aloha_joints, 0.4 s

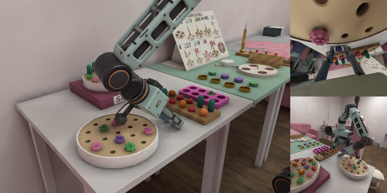R joints -45 69 14 67 -38 88 -19, 403 296 24, 1 -71 -71, 100 2 0, 37. Torso joints 333. Camera 3 754 377, 68 -60 -41, -67 -74 -2
[-0.787, 1.213, 0.252, 1.169, -0.657, 1.528, -0.336, 0.27, 0.333]

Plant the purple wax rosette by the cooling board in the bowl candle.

[-0.788, 1.209, 0.252, 1.179, -0.660, 1.518, -0.334, 0.15, 0.333]
